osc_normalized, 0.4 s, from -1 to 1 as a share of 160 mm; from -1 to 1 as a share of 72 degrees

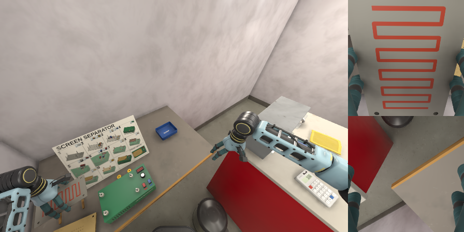R 418 -257 255, 0 0 -100, 0 100 0, 112, tips 19 -66 131, 19 66 131, -19 66 131, -19 -66 131. L 263 496 161, 0 1 -100, -80 -59 0, 107, tips 18 63 132, 19 -61 132, -19 -61 132, -19 63 132. Base. Head 0 43. Camera 135 1 776, 73 0 -68, 0 -100 0

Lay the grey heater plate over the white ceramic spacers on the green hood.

[0.000, 0.000, 0.000, 0.000, 0.000, 0.000, -1.00, 0.000, 0.000, 0.000, 0.000, 0.000, 0.000, 0.000, 0.000, 0.000, 0.000, 0.000, 0.000, 0.052, -0.173, -0.005, 0.000, 0.000, 0.000, -0.65, 0.000, 0.000, 0.000, 0.000, 0.000, 0.000, 0.000, 0.000, 0.000, 0.000, 0.000, 0.000, 0.000, 0.000, 0.000, 0.000, 0.000]
